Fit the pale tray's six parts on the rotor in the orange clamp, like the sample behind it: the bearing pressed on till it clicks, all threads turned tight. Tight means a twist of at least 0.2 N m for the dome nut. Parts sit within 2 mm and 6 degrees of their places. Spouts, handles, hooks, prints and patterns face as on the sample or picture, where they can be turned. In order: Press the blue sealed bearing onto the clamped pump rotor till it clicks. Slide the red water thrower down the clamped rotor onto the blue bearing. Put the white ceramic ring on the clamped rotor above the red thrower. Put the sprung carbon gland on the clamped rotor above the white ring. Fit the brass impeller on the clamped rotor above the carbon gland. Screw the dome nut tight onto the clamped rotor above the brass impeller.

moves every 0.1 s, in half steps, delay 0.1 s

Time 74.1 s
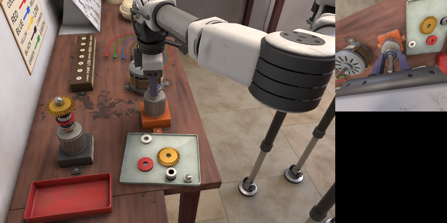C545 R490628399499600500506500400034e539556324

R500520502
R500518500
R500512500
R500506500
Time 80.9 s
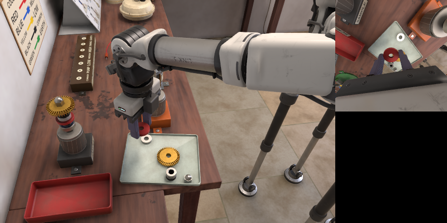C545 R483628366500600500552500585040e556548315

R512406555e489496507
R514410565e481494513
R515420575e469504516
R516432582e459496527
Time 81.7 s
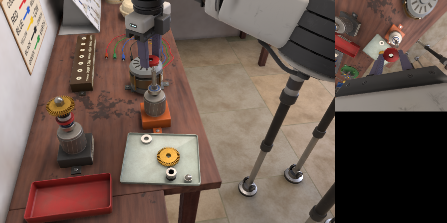C545 R489600396500600499552501586040e546543323

R505524519
R502520508
R500512502
hold
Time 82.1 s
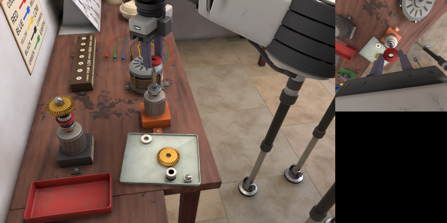C545 R490604399500600500552500586040e543544325

hold
hold
R500510500
R500518500
R500522500
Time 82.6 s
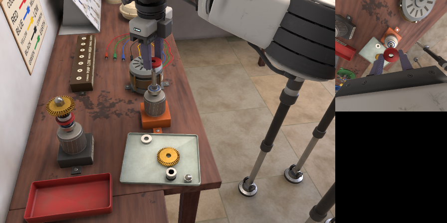C545 R490606399500600500552501586040e543545325

R500520500
R500522500
R500524500
R500532500
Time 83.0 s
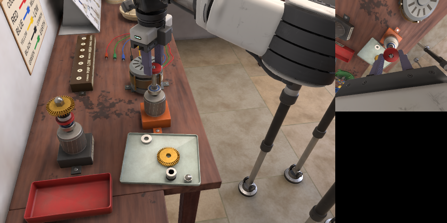C545 R490610399500600500552501586041e542547325

R500546500
R500562500501500498500
R500564500
R502552500
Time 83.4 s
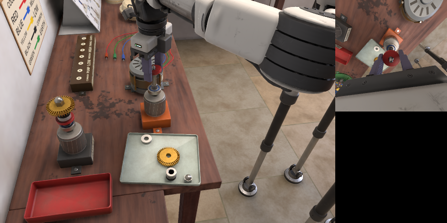C545 R490616399499600500552500586041e542549324

R502542500
R502534500
hold
hold
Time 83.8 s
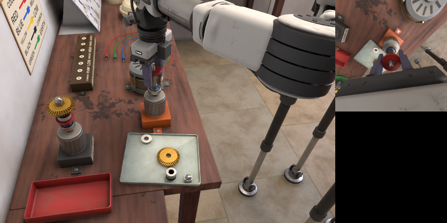C545 R490619399499600500552500586041e541551324

hold
R500528500
R500534500
R500538500
R500538500
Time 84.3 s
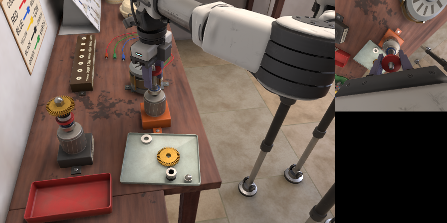C545 R490621399499600500552500586041e541552324

hold
hold
R500518500
R502510500
R500504500
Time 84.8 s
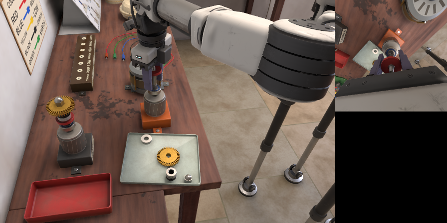C545 R490622399499600500552500585040e540552324

R500498500
R500496500
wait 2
R500496500500500500510
R500496500500500500509
hold
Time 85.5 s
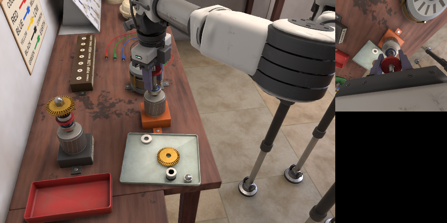C545 R490622399500600500552500585040e540552324

hold
hold
hold
R502494500
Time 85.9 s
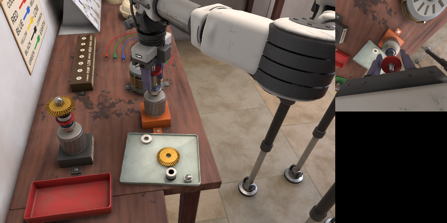C545 R490621399500600500552500585049e540552324

R502480500
R501462498
R501446498
R502446500
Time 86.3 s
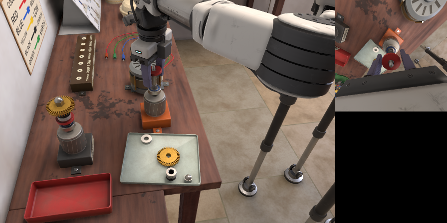C545 R490617399500600500552500585049e541550324

R502460500
R502480500
hold
R500498500
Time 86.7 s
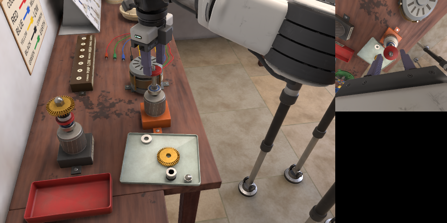C545 R490609399500600500552500586049e543546324

hold
hold
R500500500500500500467
hold
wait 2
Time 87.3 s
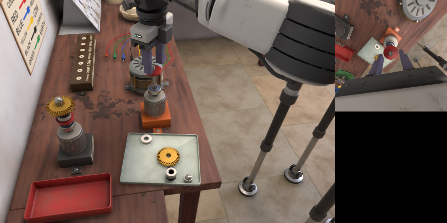C545 R491608399500600500552500586037e543546324

hold
hold
R500504500
R500510498
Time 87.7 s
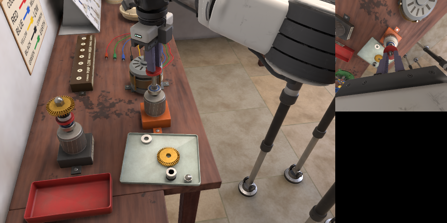C545 R491608399500600500552500586016e543546324

R500514500
R500516500
R500520500
R498524500
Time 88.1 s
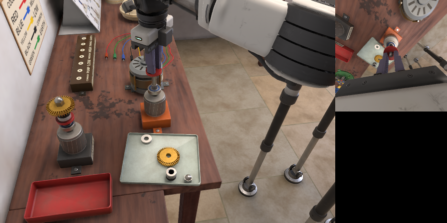C545 R491610399500600500552500586016e543547324

R498526500
hold
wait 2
R498532500
R497538503
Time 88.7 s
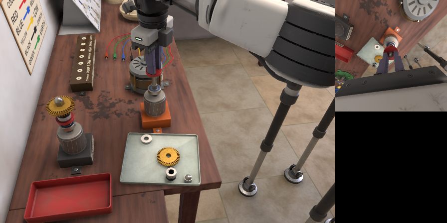C545 R491610399499600500552500586016e543547324

R497538503
hold
hold
hold
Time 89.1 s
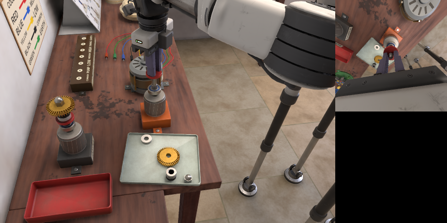C545 R491612399500600500552500586016e542547324

R496536501
R497544503
R497548503
R497548503
R497542503
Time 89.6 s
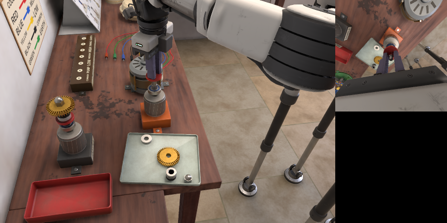C545 R491614399500600500552500586016e542549324

hold
hold
hold
R497536503
R497546503
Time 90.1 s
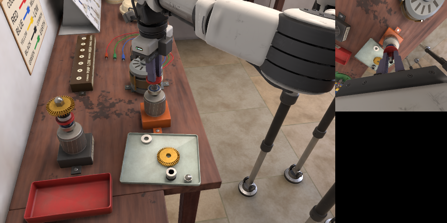C545 R491616399500600500552500586016e542549324

R497552503
R497550503
R497542503
R497536503
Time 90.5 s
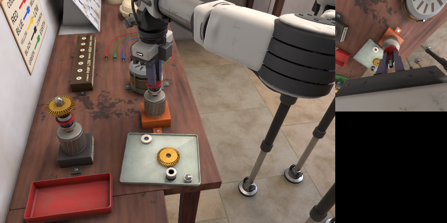C545 R491620399500600500552501585016e541551324

R497528503
R497520503
R497510503
R497504503
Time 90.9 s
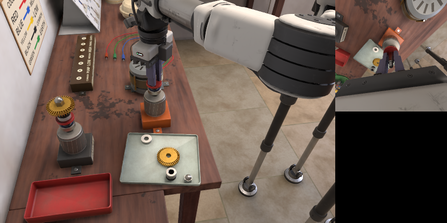C545 R491620399500600500552500585016e541551324

R497502503
hold
hold
R500488500500500500521
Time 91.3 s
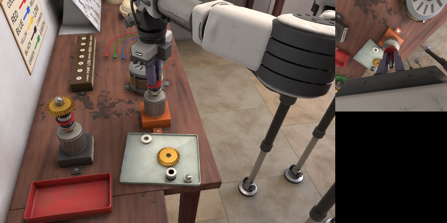C545 R490620399500600500552500586016e541551324

R500472500
R500444500
R500424500
R499420496
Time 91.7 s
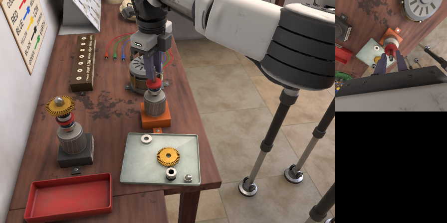C545 R490611399500600500552500586033e542548324

R497434488500498500500e507496496
R493464473500480500500e508522484
R489496457500456500500e516520480
R485532442500428500500
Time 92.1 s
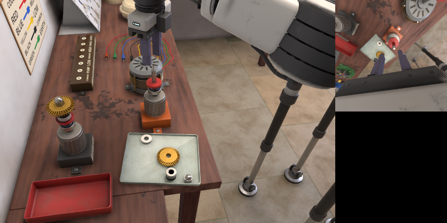C545 R489600395500600500543500590037e544546323

R484560436500406498500
R485580438500396498500
R487592448498396500500
R490600459498396500500
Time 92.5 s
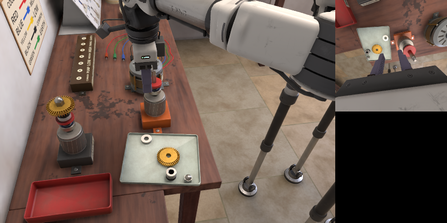C545 R486613382501600500477500597037e550548319

R492602469498396500500e500530490
R495602481498394500500
R498598492498398500500
R500584498500416500500
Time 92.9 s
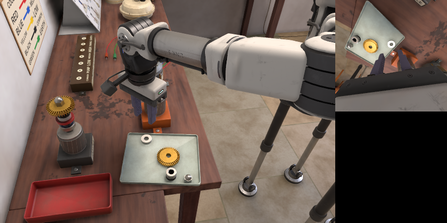C545 R485635376501600500416501554037e550553317

R500566500500440502500
R500544500500466502500
R500526500
R500512500
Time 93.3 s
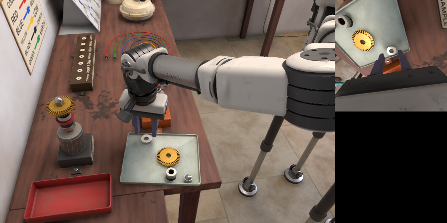C545 R485647376500600500402500519037e548558317

hold
hold
hold
R498508500
R499516502
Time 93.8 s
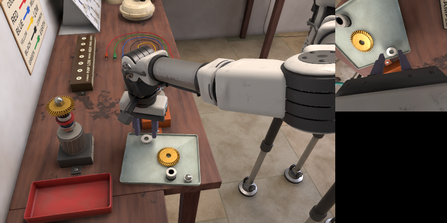C545 R485648376500600500402500520037e547559317

R499524502
R500526502
R500522502
R500516500
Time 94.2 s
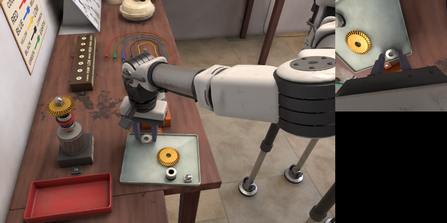C545 R485653377500600500402500520037e546562317

hold
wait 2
R500500500500500500492
hold
hold
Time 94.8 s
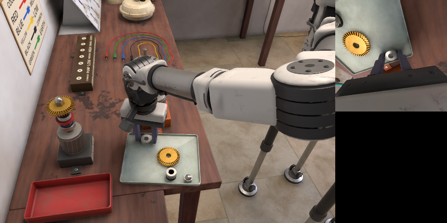C545 R484655377500600500402500520037e546563317

hold
R500500500500500500492
hold
R500500500500500500492
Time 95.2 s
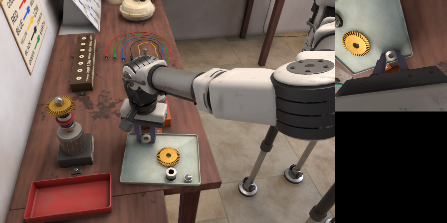C545 R484655377500600500402500520029e546563317

hold
R500492500
R500480500
R500458500
R500432502
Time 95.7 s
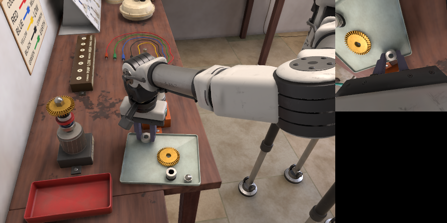C545 R484652377500600500402500520028e546562317

R501410504
R504400507
R504398516500500498500
R505398521e510460508
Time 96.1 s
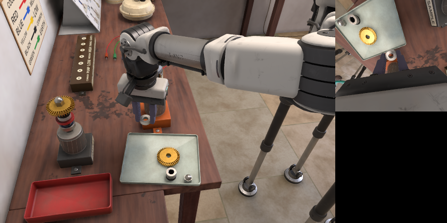C545 R485633378499600500402499519028e550552318

R507400529e503486503
R509402535e495494505
R511408543e484502510
R513416550e478494518
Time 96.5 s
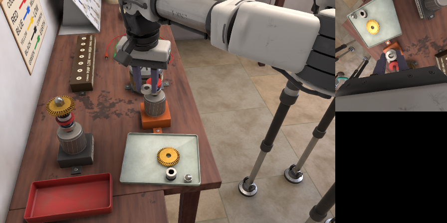C545 R486611384500600500402500519028e551547319

R514436556e477480524
R514460554e478476526
R511488545e479488522
R508512531500500500500e483502513
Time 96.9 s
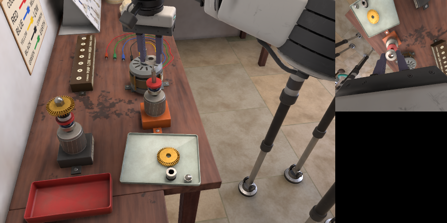C545 R489600396500600500402500519028e546543323

R504522516
R502522508
R500516502
hold
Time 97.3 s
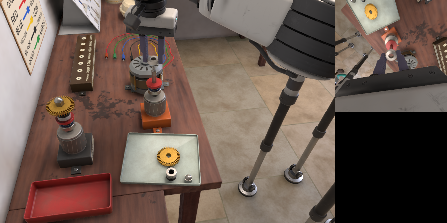C545 R490604399500600500402500519028e544544325

hold
hold
R500510500
R500520502
R500524502
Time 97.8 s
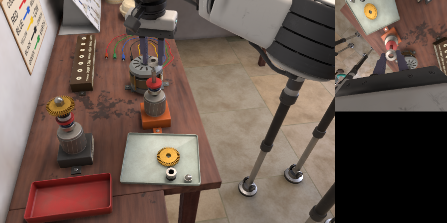C545 R490605399500600500402500519028e543545325

R500522500
R500526500
R500530500
R500538500
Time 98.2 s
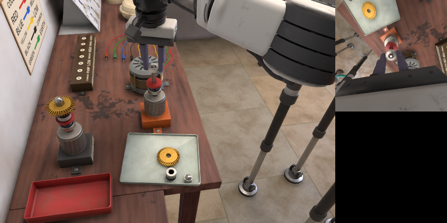C545 R490610399500600500402500519028e542547325

R500542500
R500536500
R500524500
R500512500
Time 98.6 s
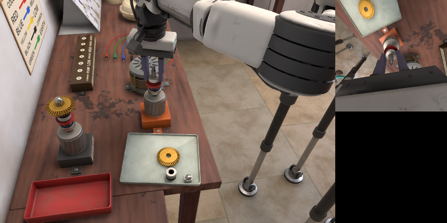C545 R490618399500600500402500519028e541550324

hold
hold
R500502500500500500510
R500502500500500500509
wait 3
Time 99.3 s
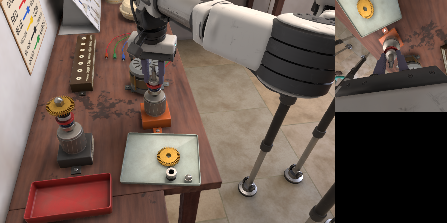C545 R490619399500600500402500519028e541551324

hold
R500492500
R500478500
R500456500
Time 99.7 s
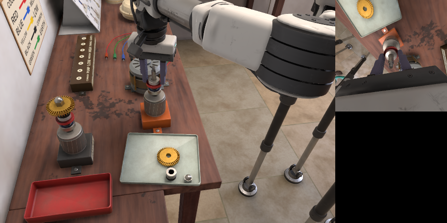C545 R490619399500600500402500519037e541550324

R500432500e509474504
R500424494e515472500
R502432485e519476495
R507452463
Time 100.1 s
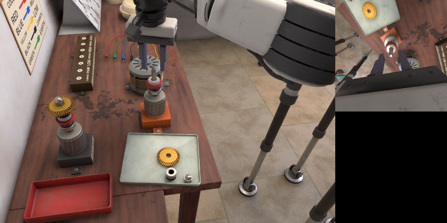C545 R490607399500600500402500519037e543546324

R515478435
R519504411500498500500
R523524402
R523540402500496500500
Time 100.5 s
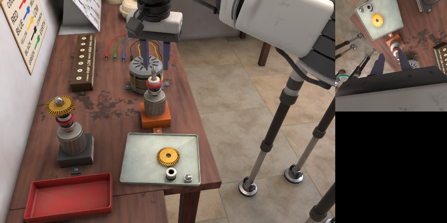C545 R493601386500600500402500519037e554544318

R520552406500496500500
R518562413500496500500e561544464
R517570418500496500500
R516578424498496500500
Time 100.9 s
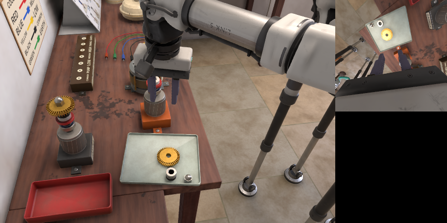C545 R497611366500600501401500516037e569552309

R514586433498496500500
R513592445500496500500
R510596456500496500500
R507588469500496500500
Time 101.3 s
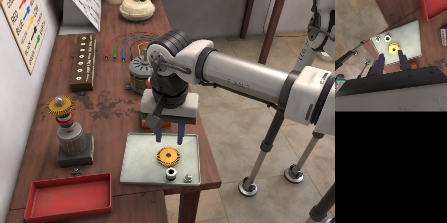C545 R501629352500600500401500513037e578561304

R504574483
R500556492
R499536496498498500500
R500520500
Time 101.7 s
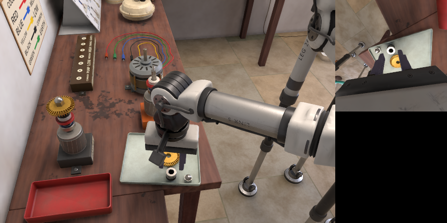C545 R502646347500600500401500512037e580569303

R500506502500500500500
hold
hold
hold
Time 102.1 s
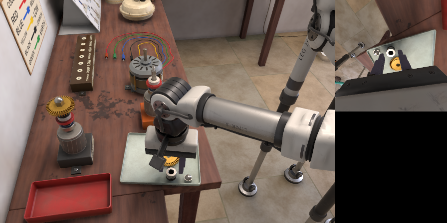C545 R502648347500600500401500511037e579570303

R500508498500500500495
R500516498
R500522500
R500524500e501520498
R500520500
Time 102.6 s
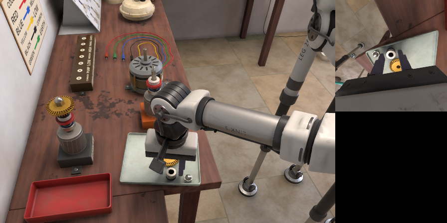C545 R502651347500600500401500511037e579572303

R500516498
hold
hold
hold
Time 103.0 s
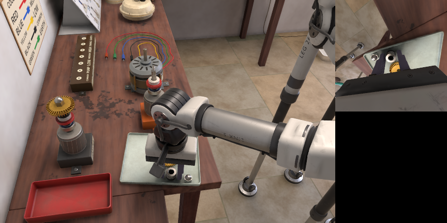C545 R502655347500600500401500511032e579575303

hold
R500500500500500500467
hold
hold
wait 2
